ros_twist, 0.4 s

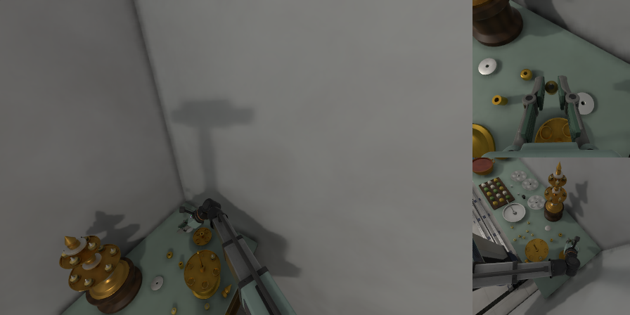R 293 722 128, -48 60 -64, 78 62 0, 19. Base. Camera 31 216 909, 71 43 -55, 52 -85 0

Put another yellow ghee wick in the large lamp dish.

twist: {linear: {x: -0.046, y: -0.207, z: 0.073}, angular: {x: -0.01, y: 0.01, z: -0.03}}
gripper: {position: 0.016}
cmd_vel: {linear: {x: 0.000, y: 0.000}, angular: {z: 0.000}}
